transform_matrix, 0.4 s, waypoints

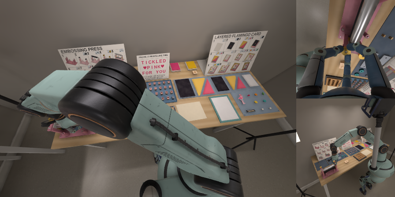R 233 539 132, -1 -1 -100, 97 -25 -1, 16, tips 0 -14 144, 15 3 145, -11 13 146. Base. Camera 37 202 694, 47 -7 -88, -14 -99 0
matrix: 0.245 0.969 -0.012 0.233 0.969 -0.246 -0.006 0.539 -0.009 -0.010 -1.000 0.132; gripper: 0.016; thumb: 0.000 -0.014 0.144; index: 0.015 0.003 0.145; middle: -0.011 0.013 0.146
base: 0.000 0.000 0.000

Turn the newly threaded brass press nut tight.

matrix: 0.279 0.960 -0.012 0.235 0.960 -0.279 -0.006 0.538 -0.009 -0.010 -1.000 0.134; gripper: 0.019; thumb: 0.001 0.003 0.135; index: -0.011 -0.005 0.126; middle: 0.010 -0.005 0.128
